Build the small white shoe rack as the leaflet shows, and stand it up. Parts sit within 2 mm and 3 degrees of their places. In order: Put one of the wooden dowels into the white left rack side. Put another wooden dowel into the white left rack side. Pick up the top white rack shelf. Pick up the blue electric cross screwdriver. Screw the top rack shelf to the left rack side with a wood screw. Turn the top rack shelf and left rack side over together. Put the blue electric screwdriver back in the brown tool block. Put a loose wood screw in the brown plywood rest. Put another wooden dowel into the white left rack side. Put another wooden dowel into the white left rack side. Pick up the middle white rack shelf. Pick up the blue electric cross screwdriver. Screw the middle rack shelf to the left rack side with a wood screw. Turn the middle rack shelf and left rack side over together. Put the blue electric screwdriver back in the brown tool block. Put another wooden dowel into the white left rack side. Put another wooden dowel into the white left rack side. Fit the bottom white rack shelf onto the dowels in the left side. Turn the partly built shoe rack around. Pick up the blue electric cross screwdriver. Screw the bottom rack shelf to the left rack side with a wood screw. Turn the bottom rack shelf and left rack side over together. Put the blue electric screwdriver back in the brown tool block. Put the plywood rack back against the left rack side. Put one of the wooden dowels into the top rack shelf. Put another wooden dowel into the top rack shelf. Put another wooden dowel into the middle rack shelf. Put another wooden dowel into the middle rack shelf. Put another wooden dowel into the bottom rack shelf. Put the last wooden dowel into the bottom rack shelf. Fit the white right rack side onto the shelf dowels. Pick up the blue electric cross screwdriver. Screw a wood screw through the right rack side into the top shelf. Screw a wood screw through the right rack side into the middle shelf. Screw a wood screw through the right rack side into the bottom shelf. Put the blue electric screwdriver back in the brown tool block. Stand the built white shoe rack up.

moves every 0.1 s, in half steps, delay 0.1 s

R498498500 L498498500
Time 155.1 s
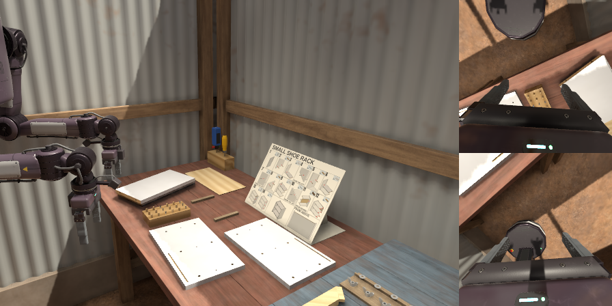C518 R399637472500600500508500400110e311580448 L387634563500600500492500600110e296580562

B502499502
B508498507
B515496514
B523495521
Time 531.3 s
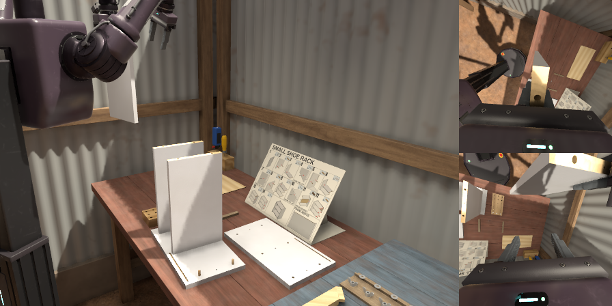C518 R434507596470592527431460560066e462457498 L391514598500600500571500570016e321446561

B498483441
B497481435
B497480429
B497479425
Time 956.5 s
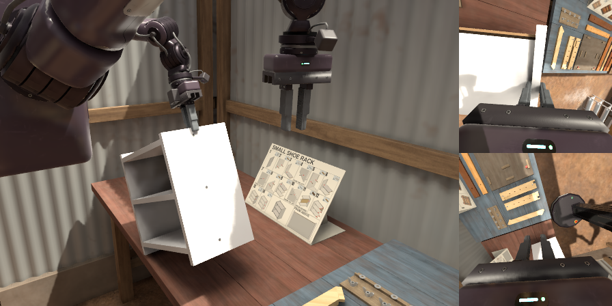C518 R528542405500600500406500465020e502468334 L475566486524592470556461427016e382491524

L550520426516502512500e623484467
L548524427516502512500e625490454
L549528429516502510500e622496445
L545530433516502510500e614502436
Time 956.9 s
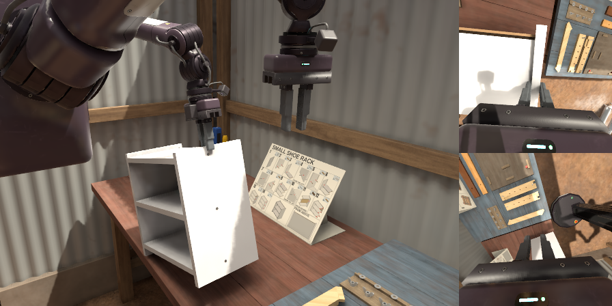C518 R528542405500600500406500465020e502467334 L487576470513598483560479423016e414488515

L540526442513502508500e600508434
L532520453511500507500e577508441
L521512465509500505500e559504447
L514508472506502503500e545506457
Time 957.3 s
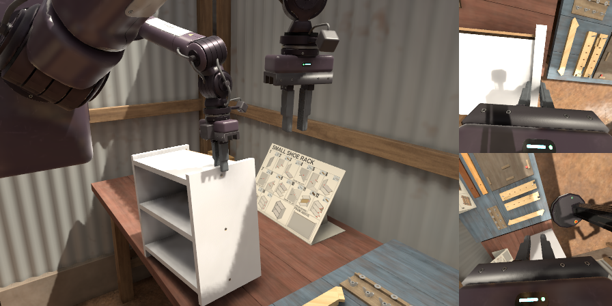C518 R529542405500600501406500465020e502468334 L495584460506599491561489421016e429490505

L511506478506500503500e537508463
L511506480506500503500e535510463
L511508480506500503500e533508461
L509510481505500503500e531510461
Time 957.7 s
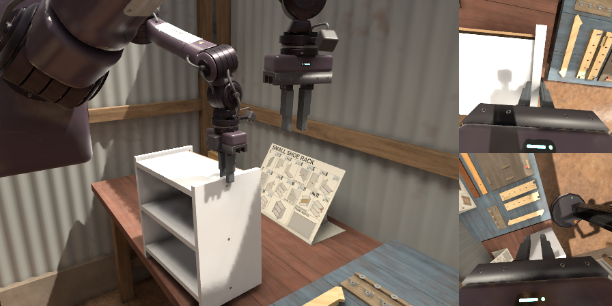C518 R528542405500600501406500465020e502467334 L498589456503600496561495421016e437492497

L508510483504500501500e526514468
L504510487504500501500e522512471
L501506492e517506475
Le507502489
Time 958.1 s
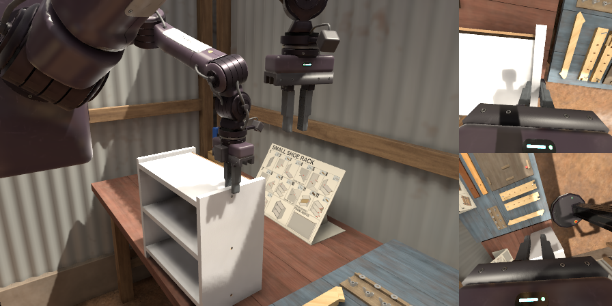C518 R529542404500600501406500465020e502467334 L501595451500600500561500420016e444495489

L492492503500500498500
hold
hold
L496494501
L498496498
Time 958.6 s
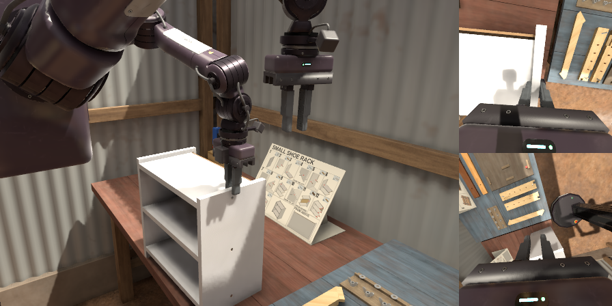C518 R529542405500600501406500465020e502467334 L501595451500600500560500420016e444495489

L500496498
hold
hold
L498486500500500500500
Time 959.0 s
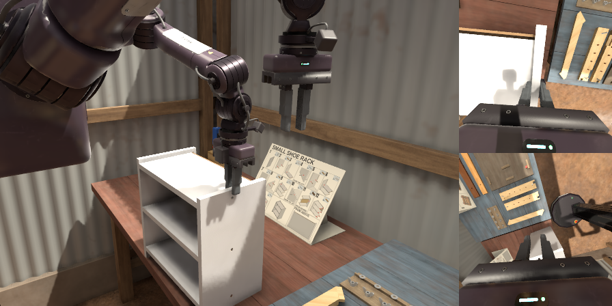C518 R528542405500600501406500465020e502467335 L501595451500600500560500420016e444495488

hold
hold
hold
hold
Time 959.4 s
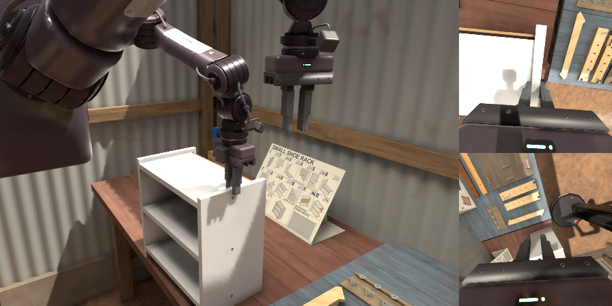C518 R529542405500600501406500465020e502468334 L502595451500600500561500421016e444495489

L494484499
hold
hold
hold
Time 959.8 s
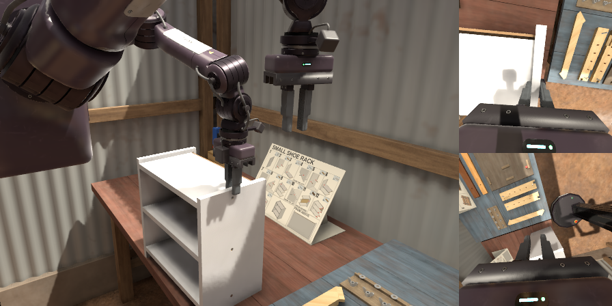C518 R529542405500600501406500465020e502468334 L502595451500600500561500420016e444495489

L496498501500500500524
hold
hold
hold
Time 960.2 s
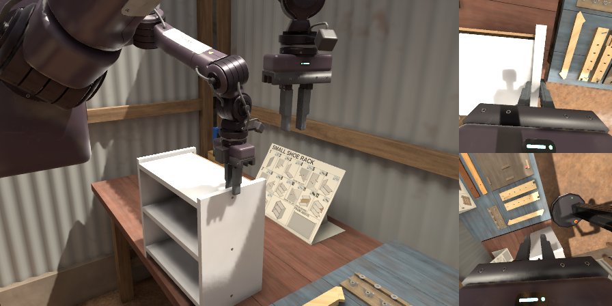C518 R528542404500600501406500465020e502467334 L502594451500600500561500420031e444495489

hold
hold
R496498503500500500520 L494496501
R494496501 L496472499500500498500
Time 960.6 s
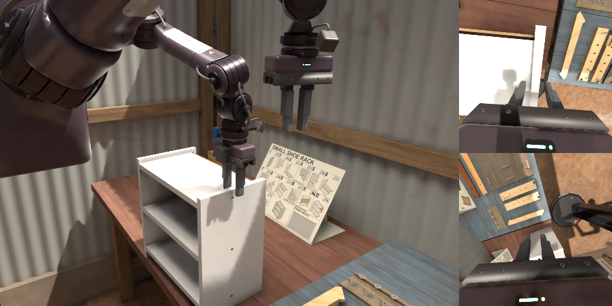C518 R529542405500600501406500465020e503467335 L502594451500600500560500420040e444495489

L498448498
L496432499
L496426499
L496430501e490448485
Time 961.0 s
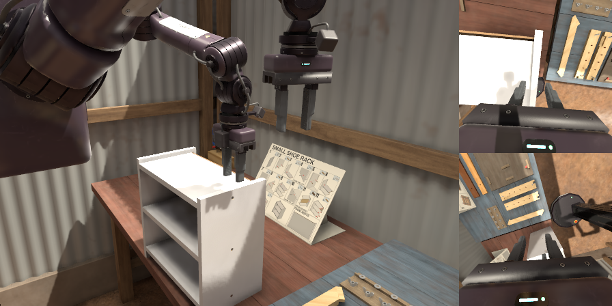C518 R528542405500600501406500465040e502467335 L502583451501600500561499420040e442490490

L496438501e489446481
L496452501
L496466501
L496482503
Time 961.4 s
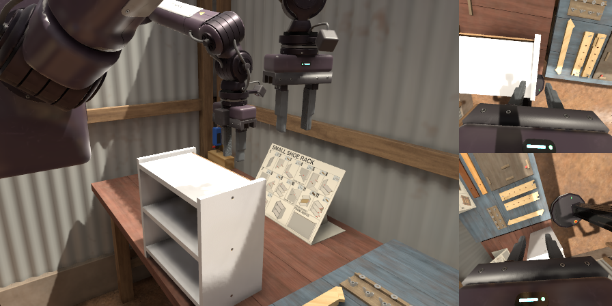C518 R528542405500600501406500465040e502468335 L502570451501600500560500420040e439479488

hold
hold
hold
hold
L496498499
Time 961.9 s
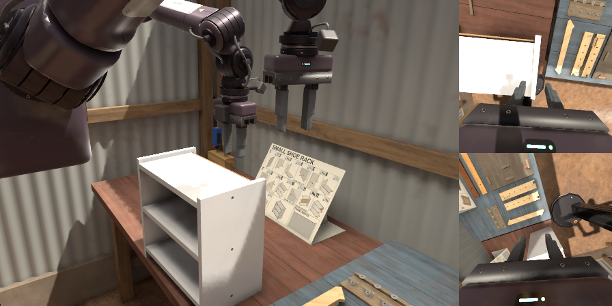C518 R528542405499600501406500465040e502468335 L502570451500600500561500420040e439479488

L494498501
R494498501
hold
hold
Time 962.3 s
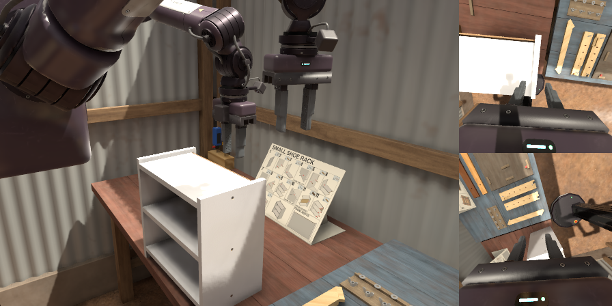C518 R528542405500600501406500465040e502468335 L502569451500600500560500420040e439479488

hold
hold
hold
hold
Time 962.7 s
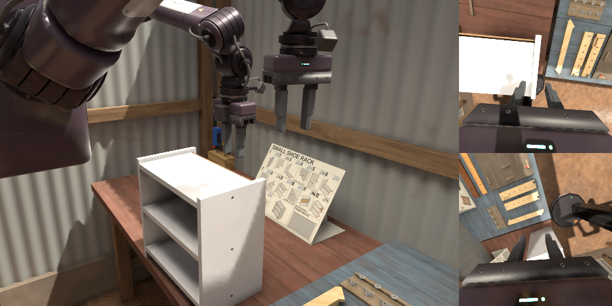C518 R528542405500600501406500465040e502468335 L502569451500600500561500420040e439479488

hold
hold
hold
hold
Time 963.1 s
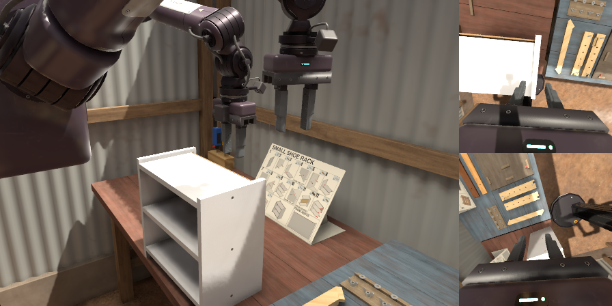C518 R528542405500600501406500465040e502468335 L502569451500600500561500420040e439479488

done
